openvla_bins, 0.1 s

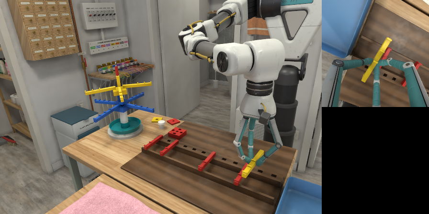R 259 152 620, 8 93 37, -74 -19 65, 6, tips 0 -13 198, 4 6 196, -4 6 197. Base. Camera 1339, -7 -92 -38

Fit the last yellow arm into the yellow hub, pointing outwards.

117 116 139 129 141 133 39 128 128 128 128 128 128 128 128 128 128 128 128
